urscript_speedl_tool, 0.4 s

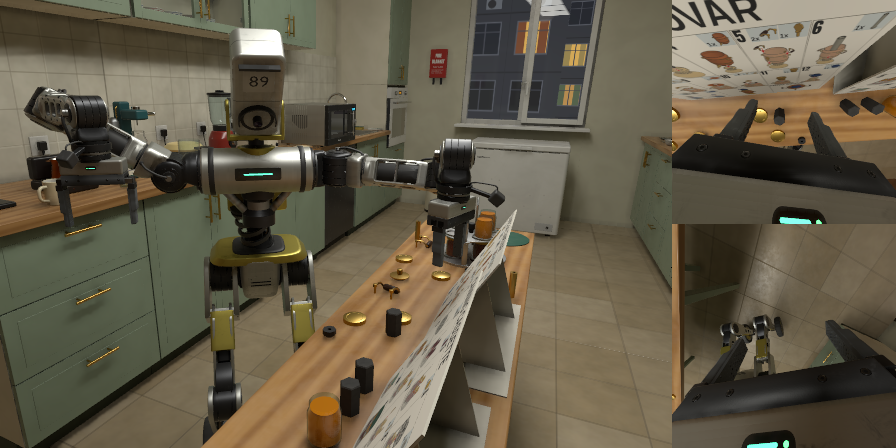R -468 256 879, 0 100 0, -98 0 -21, 110. L 237 329 887, 0 100 0, -68 0 -73, 71. Base. Camera 557, 0 29 96, 100 -1 0

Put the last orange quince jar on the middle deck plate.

speedl(in_tool([-0.001, 0.000, 0.000, 0.00, 0.00, 0.00]), a=5) # right
rq_move(0) # right
speedl(in_tool([0.001, 0.001, 0.000, 0.00, 0.00, 0.00]), a=5) # left
rq_move(90) # left
set_base([0.000, 0.000, -0.588])
